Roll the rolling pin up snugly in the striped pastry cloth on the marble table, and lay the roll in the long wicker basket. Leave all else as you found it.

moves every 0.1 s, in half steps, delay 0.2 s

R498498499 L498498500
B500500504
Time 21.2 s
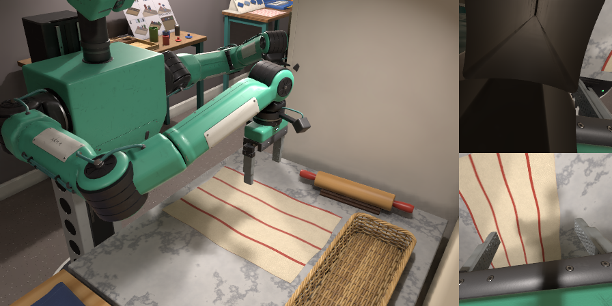C530 R522625443500600499439500421110e450600394 L538639571499600501439500421110e506624647

R496498501 B501500513
B501500526
B501501539
L496498501 B502501551
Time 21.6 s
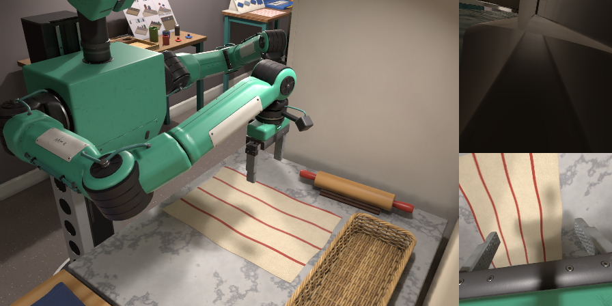C530 R524625446500600500441500419110e452600395 L537639574499600501441500419110e504624649

B503501560
B503501567
B503501573
B502501574
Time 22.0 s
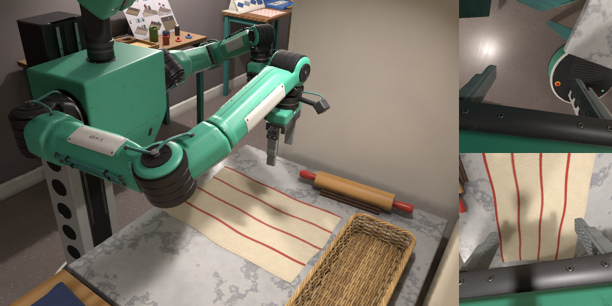C530 R537625467500600499455499411110e471600403 L528639595499600500455500411110e485624662

B502502575
B503502572
B503501568
B502501560
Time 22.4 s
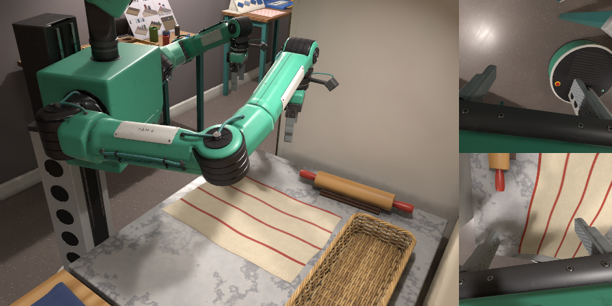C530 R547625498500600499476499403110e497600421 L510639621499600500476500403110e454624677

B502501550
R497498497 B502500539
B501500527
B500500513
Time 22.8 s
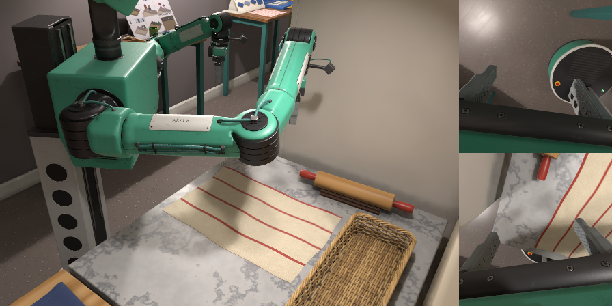C530 R550625523500600499493499400110e516600440 L493639638499600500493500400110e426624684

hold
hold
hold
hold
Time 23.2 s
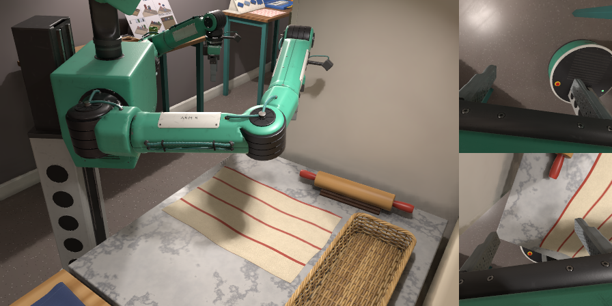C530 R551625527500600499496499400110e520600445 L489639641499600500497500400110e418624684

R498498499
R498494499 L498492499
R497482497e500486502 L498482499e502482500
R497468497e500470502 L498470499e500468500
R498458499e500460502 L497458497e502458500
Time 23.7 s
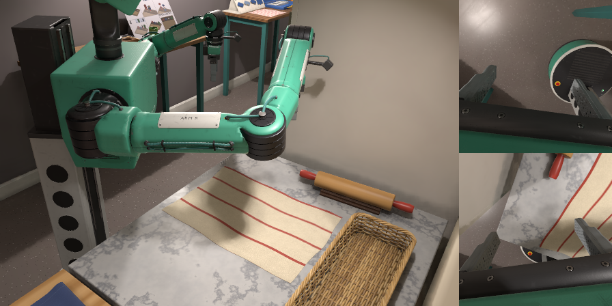C530 R551624527500600499496499400110e520600445 L489639641499600500497500400110e419624684

R498450499e501454504 L497448497e504454501
R498442499e501450506 L500442498e507448502
R498452499e501456504 L498452499e502454501
R498456499e500458502 L498456499e502456500
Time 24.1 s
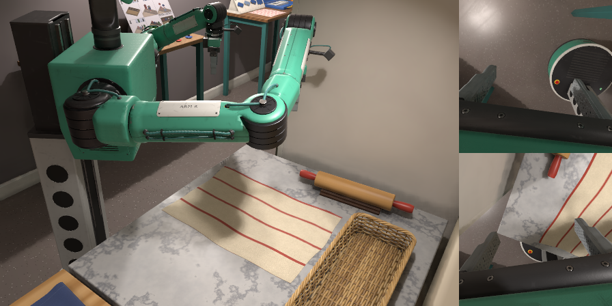C530 R551616527500600499496499400110e520592445 L489630640499600500497500400110e419616685

R497458497e500460502 L498458499e500456500
R497454497e500458502 L498454499e502454500
R498454499e501456504 L497454497e502454500
R498454499e501456504 L497454497e500452500
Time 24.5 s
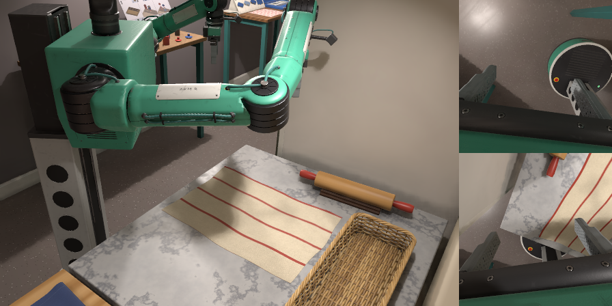C530 R551606527500600499496499400110e520582446 L489620641499600500497500400110e419606685

R498454499e500456502 L498454499e500452500
R497454497e500456502 L498452499e502452500
R497460497e500458502 L498458499e500454500
R498472499e500468502 L498470499e496462499
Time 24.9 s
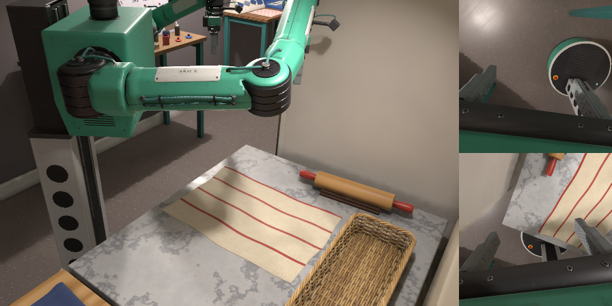C530 R551596527500600499496499400110e520572446 L489610641499600500497500400110e419596685

R500484498 L498484499e496480501
hold
hold
R498496499
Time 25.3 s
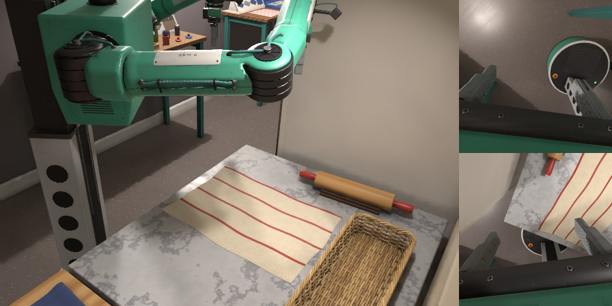C530 R551590527500600499496500400110e520566445 L489604641499600500497500400110e418589684

hold
hold
L497498497
L497502497
L497506497498498500500
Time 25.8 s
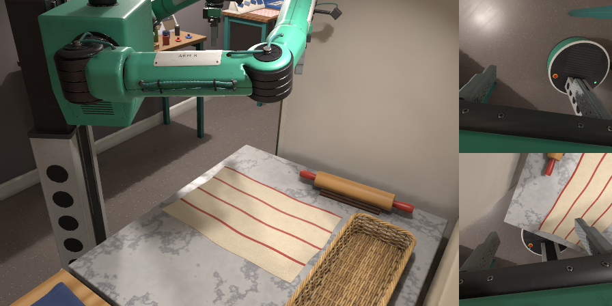C530 R551590527500600499496499400110e520566445 L489604641499600500497500400110e419589685

L497508497
L499512494496496501500e501514498
L498518492496494501500e503522495
L500524490494494501500e501526496
